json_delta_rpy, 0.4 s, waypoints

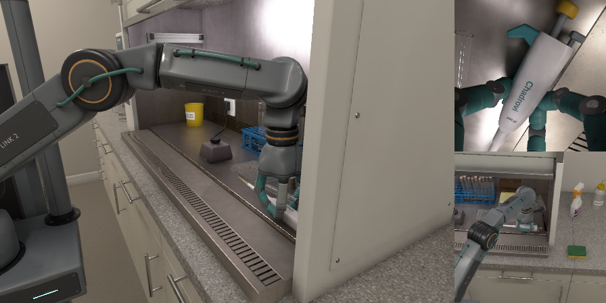R 384 567 18, 0 4 -100, -8 -100 -4, 20, tips 0 -27 146, 6 12 141, -5 12 141. Camera 777 222 323, -82 47 -32, 50 87 -1

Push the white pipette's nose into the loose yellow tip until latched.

{"arm": {"position": {"x": 0.2, "y": -0.4, "z": -0.1}, "rotation": {"roll": 0.0, "pitch": 0.0, "yaw": 0.1}, "grip": 0.36, "thumb": {"thumb_x": 0.0, "thumb_y": -10.0, "thumb_z": 0.4}, "index": {"index_x": 24.8, "index_y": 7.6, "index_z": 5.1}, "middle": {"middle_x": -25.1, "middle_y": 7.6, "middle_z": 5.2}}}
